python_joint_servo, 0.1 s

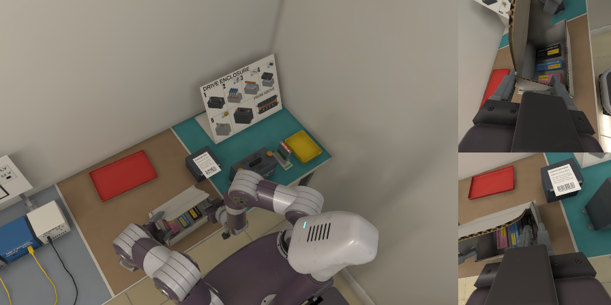R joints -33 16 69 102 31 -56 8, 406 -74 941, 77 0 -64, -4 -100 -5, 17. L joints 18 29 69 77 -81 -59 -42, 430 109 930, 43 -75 -50, -77 -1 -64, 69. Torso joints 803. Base. Camera -73 302 2284, 39 -37 -84, -57 -82 9
right.servo_j([-0.584, 0.284, 1.202, 1.778, 0.536, -0.982, 0.145])
right.gripper.move(0.017)
left.servo_j([0.309, 0.498, 1.208, 1.348, -1.413, -1.028, -0.737])
left.gripper.move(0.069)
torso.move(0.803)
base.move(0.000, 0.000, 0.000)

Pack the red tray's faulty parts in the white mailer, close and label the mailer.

right.servo_j([-0.329, 0.177, 1.246, 1.903, 0.121, -1.030, 0.048])
right.gripper.move(0.021)
left.servo_j([0.306, 0.499, 1.207, 1.347, -1.412, -1.025, -0.734])
left.gripper.move(0.066)
